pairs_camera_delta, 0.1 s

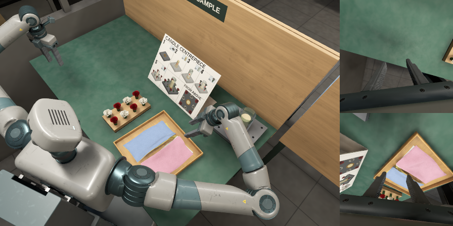R 95 77 1064, -48 31 82, -34 80 -50, 63. L -601 -273 1166, -1 54 84, 92 33 -20, 61. Base. Camera 1078, 1 -54 -84

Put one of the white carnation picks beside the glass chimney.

R: position x=-34 y=-22 z=+16 rotation rx=-1.5 ry=-1.2 rz=-3.7 | L: position x=+0 y=+0 z=+0 | base forward=+0 left=+0 turn_left=+0.0
